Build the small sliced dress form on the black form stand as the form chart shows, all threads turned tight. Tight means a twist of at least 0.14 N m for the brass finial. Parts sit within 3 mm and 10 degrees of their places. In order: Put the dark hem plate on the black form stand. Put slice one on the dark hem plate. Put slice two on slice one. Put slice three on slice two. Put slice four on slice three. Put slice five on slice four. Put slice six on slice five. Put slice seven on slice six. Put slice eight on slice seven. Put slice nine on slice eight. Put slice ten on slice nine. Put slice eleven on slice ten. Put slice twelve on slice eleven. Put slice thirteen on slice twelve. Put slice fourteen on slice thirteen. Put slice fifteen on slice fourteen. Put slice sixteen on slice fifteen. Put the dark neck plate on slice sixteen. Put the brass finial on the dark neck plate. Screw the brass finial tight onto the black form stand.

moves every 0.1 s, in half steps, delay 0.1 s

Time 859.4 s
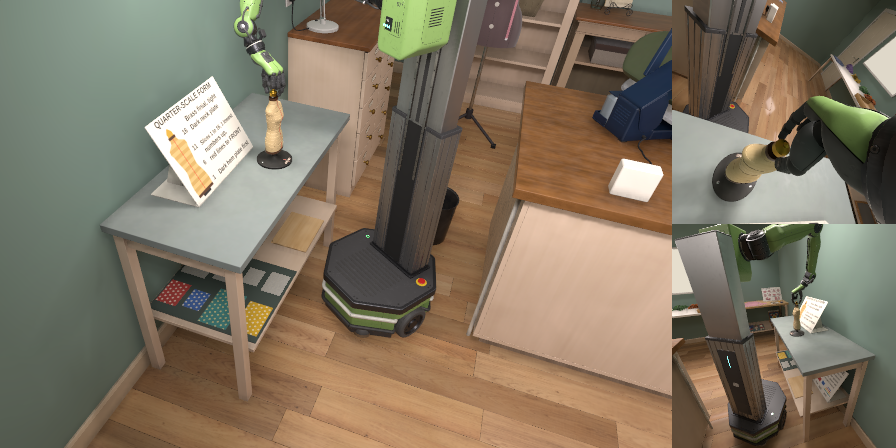C539 R458686655499600498583499444014t504526624i526566626m507545569r489542561e458575692

Rt501510500i500490499
Rt508512499i494488497
Rt510512498i493487496
Rt511507499i494491497
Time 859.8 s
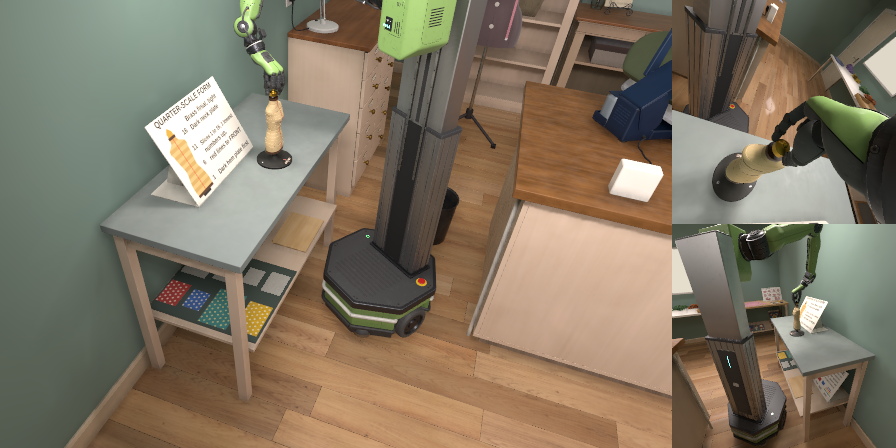C539 R458686655499600498583499444001t501535624i529558626m507545569r489542561e458575692

Ri494491497
Rt511507498i493491496
Rt512508498i493491496
Rt513509497i493490495
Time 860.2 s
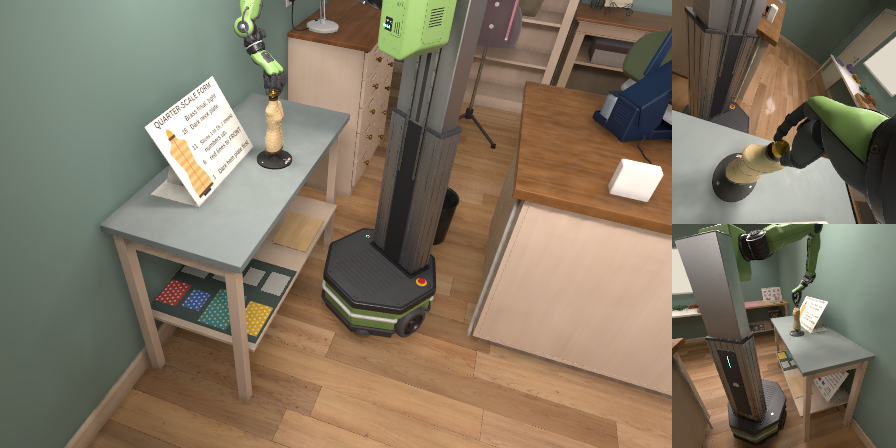C539 R459686655499600498583499444006t505532624i525561626m507545569r489542561e458575692

Rt513510497i494489496
Rt512512496i495488496
Rt510513496i496487496
Rt508514496
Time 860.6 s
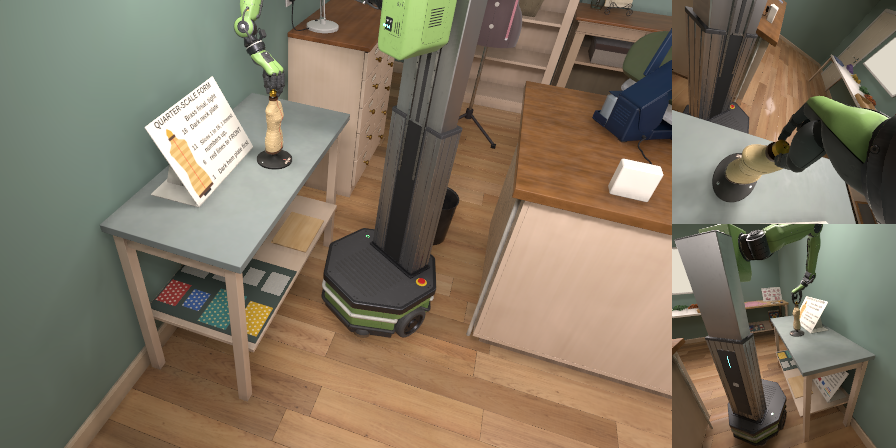C539 R459686655499600498583499444011t514529625i517565626m507545569r489542561e458575692

Rt502499500i498501500
Rt500495500i499503500
Rt498495499i500503499
Rt493498499i506501499
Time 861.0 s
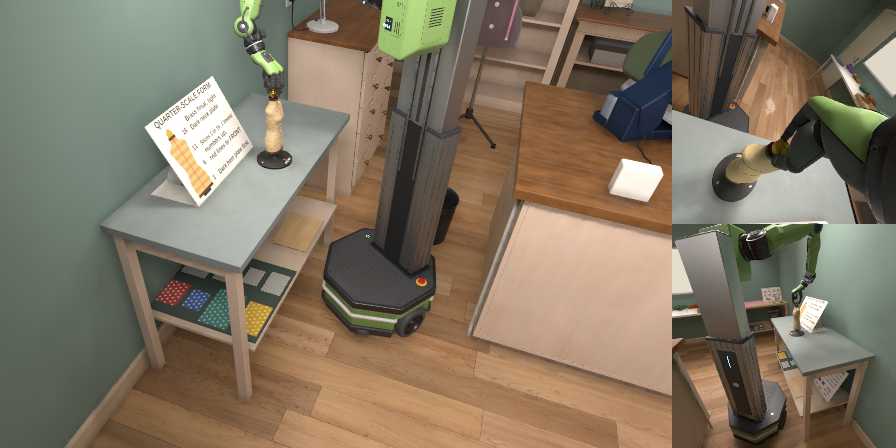C539 R458686655499600498583499444016t516525624i515568626m507545569r489542561e458575692

Rt487502500i512498500
Rt484507500i514494500
Rt489509500i511492500
Rt497510500i503491499
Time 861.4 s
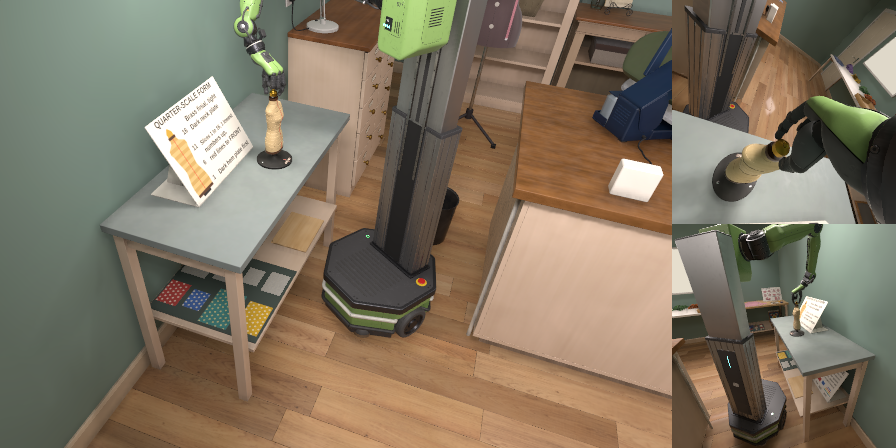C539 R458686655499600498583499444009t500530624i530563626m507545569r489542561e458575692

Rt506511500i496489498
Rt510512499i493487497
Rt511507499i494491497
Rt511507499
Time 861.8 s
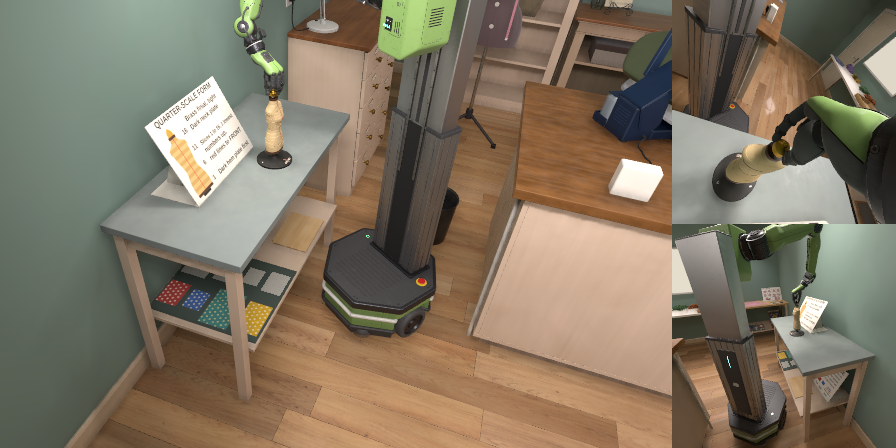C539 R458686655499600498583499444001t501535624i529557626m507545569r489542561e458575692

Rt511507498i494492496
Rt511508498i493491496
Rt512509497i493491496
Rt512510497i494490496
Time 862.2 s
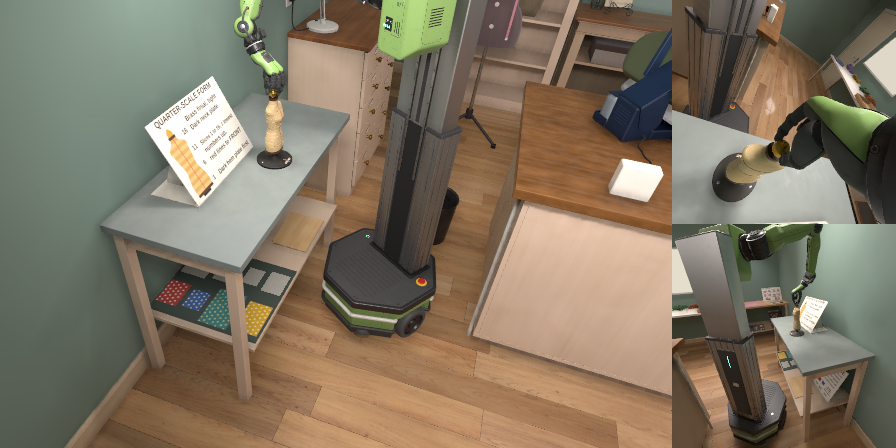C539 R459686655499600498583499444007t506531625i523561626m507545569r489542561e458575692

Rt512511496i495489496
Ri495488496
Rt508513496i497487496
Rt503499500i498501500
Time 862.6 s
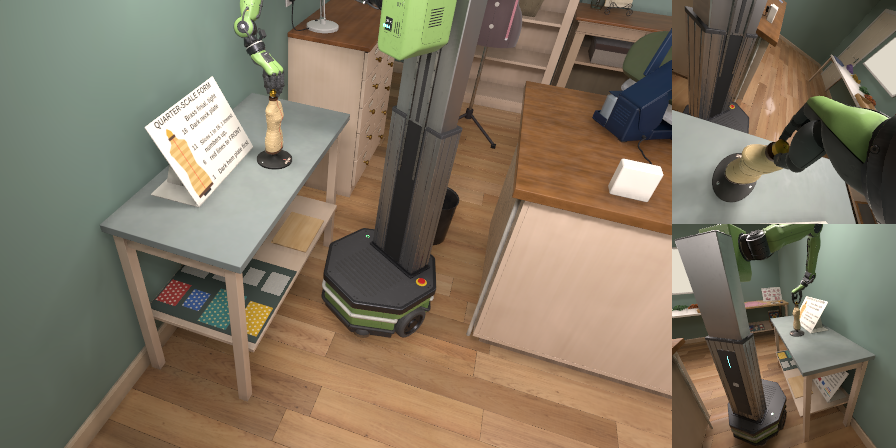C539 R459686655499600498583499444010t515529624i515564626m507545569r489542561e458575692

Rt501496500i499503500
Rt501495500i500504500
Rt496496499i503502499
Rt490500500i510500500
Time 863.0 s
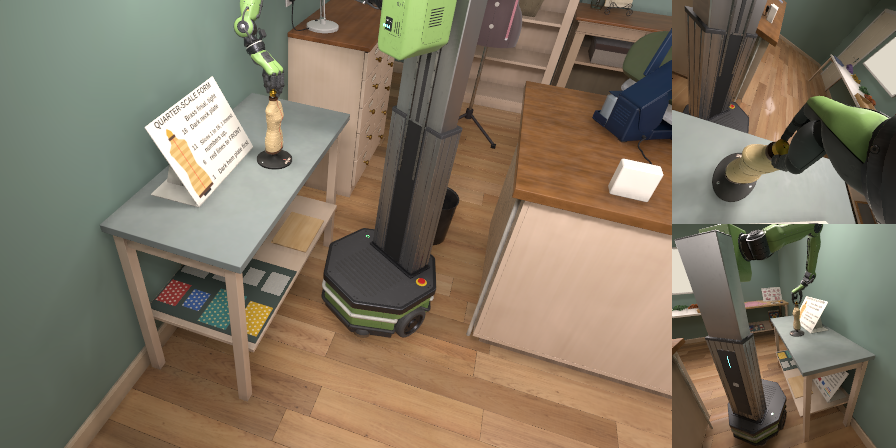C539 R458686655499600498583499444017t515525624i516568626m507545569r489542561e458575692

Rt485505500i514495500
Rt486508500i513493500
Rt493509500i506492499
Rt503511499i498490498
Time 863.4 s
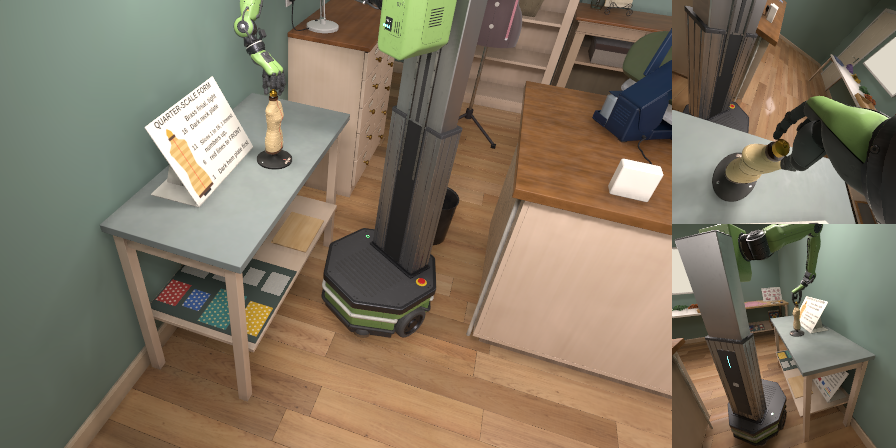C539 R458686655499600498583499444007t499531624i531561626m507545569r489542561e458575692

Rt509512499i493488497
Rt512508499
hold
Rt511507499i495491497
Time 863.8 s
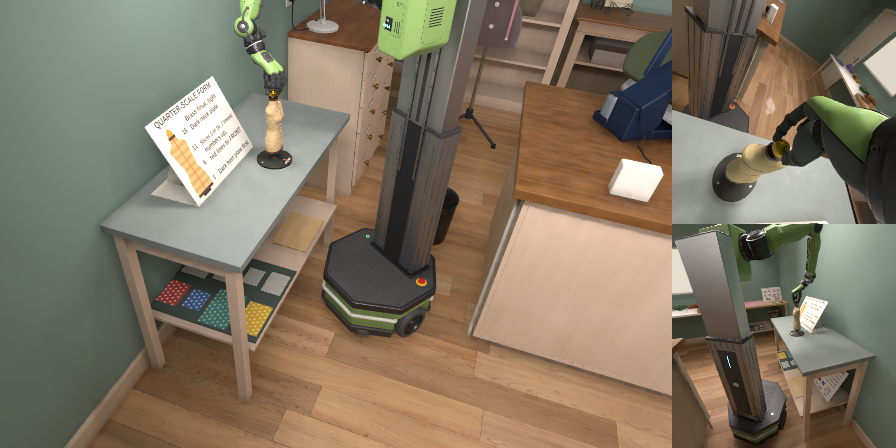C539 R458686655499600498583499444003t503534624i528559626m507545569r489542561e458575692

Rt511508498i494491496
Rt511508498i493491496
Rt512510497i493490496
Rt512511497i494489496
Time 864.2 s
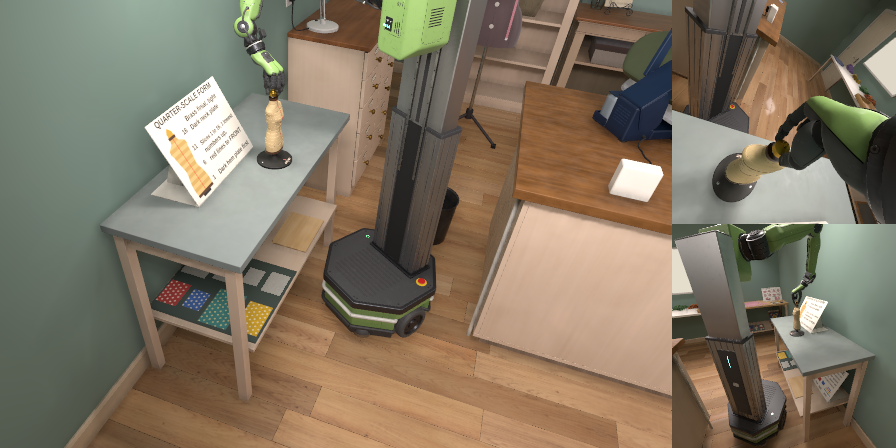C539 R459686655499600498583499444008t507531625i522562626m507545569r489542561e458575692

Rt511512496i495488496
Rt510513496
Rt505500499i497500499
Rt503498500i499502500
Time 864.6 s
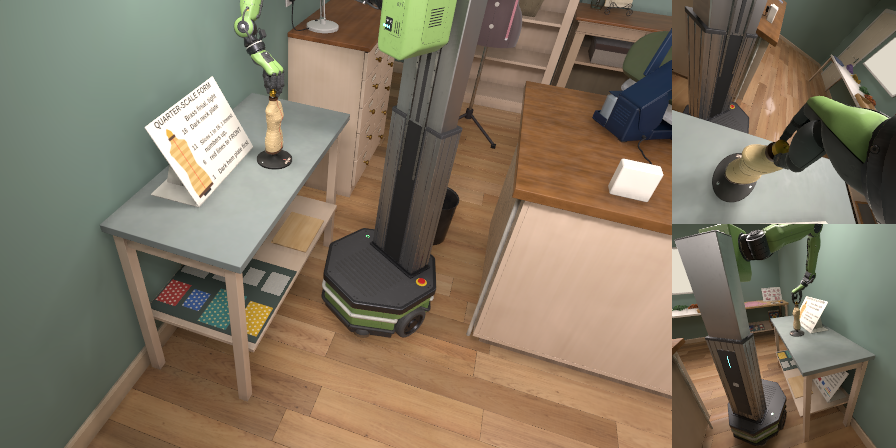C539 R459686655499600498583499444011t515529624i515565626m507545569r489542561e458575692

Rt502495500i499504500
Rt499496500i501502500
Rt492498500i507500500
Rt486503500i513497500
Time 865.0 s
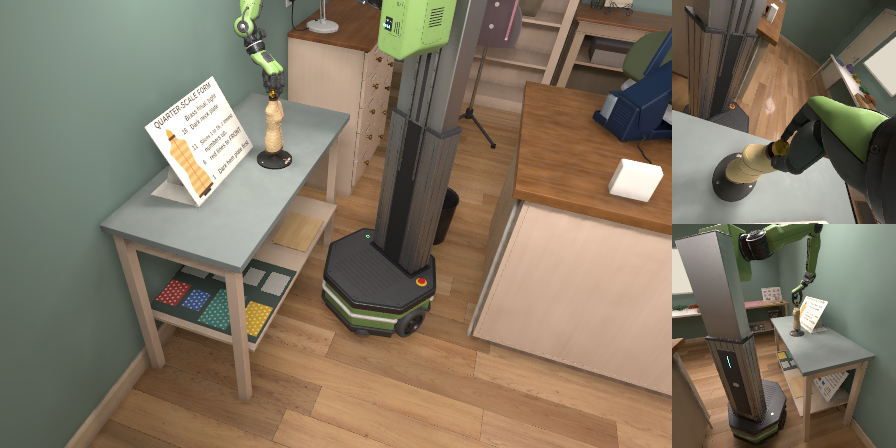C539 R458686655499600498583499444017t514524624i517568626m507545569r489542561e458575692

Rt484507500i514493500
Rt490509499i509492499
Rt499510499i501491498
Rt507512499i495489497
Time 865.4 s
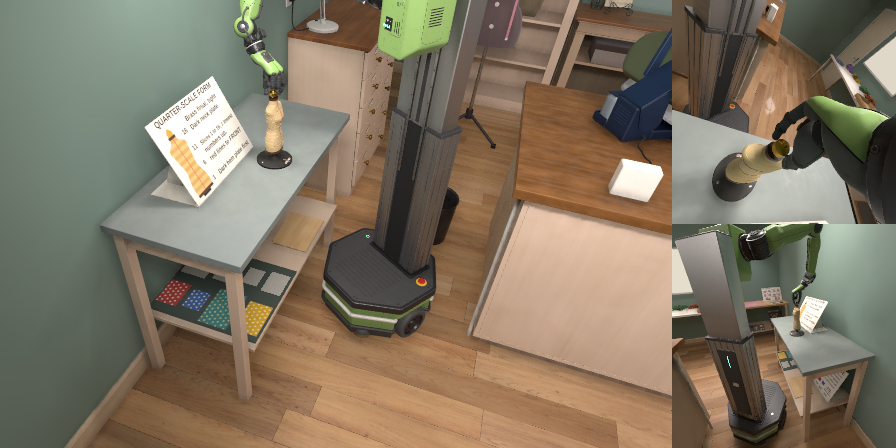C539 R458686655499600498583499444004t499533624i531560625m507545569r489542561e458575692

Rt510512499i493487497
Rt511507500i494490498
Rt511507499i494491497
Rt512508498i494491496
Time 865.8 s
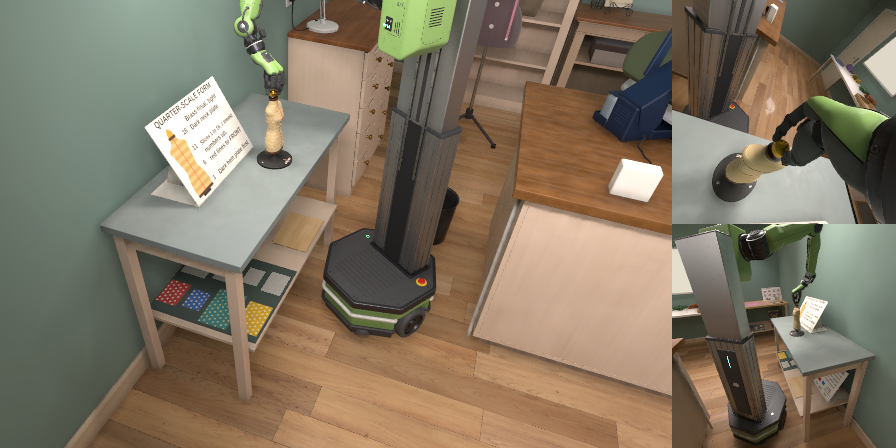C539 R459686655499600498583499444003t502533625i528559626m507545569r489542561e458575692

Ri494491495
Rt512509497i493490495
Rt512510497i493489496
Rt512511496i494488496
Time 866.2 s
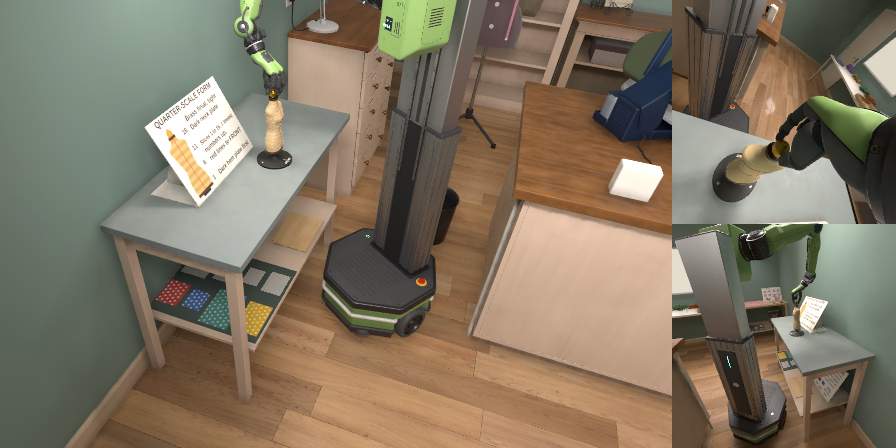C539 R459686655499600498583499444009t508530624i521563626m507545569r489542561e458575692

Rt511513496i496487496
hold
Rt504499500i499500500
Rt502496500i499503500
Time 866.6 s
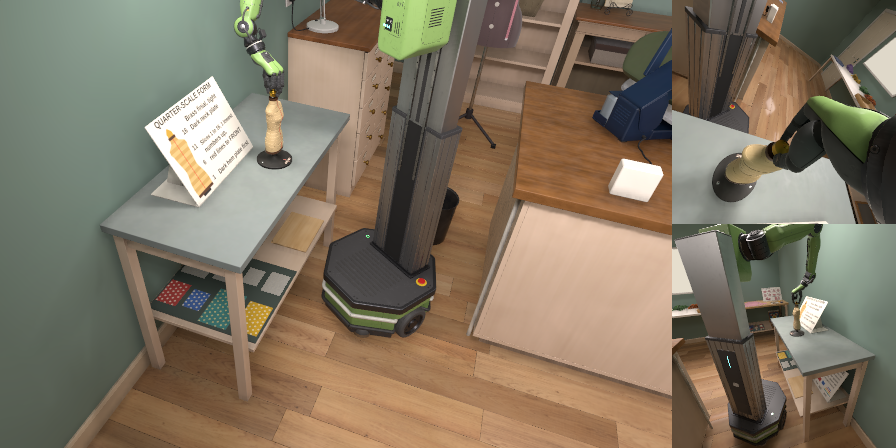C539 R459686655499600498583499444012t515528624i515565626m507545569r489542561e458575692

Ri500503499
Rt495497499i504502499
Rt488501500i511498500
Rt484506500i515494500
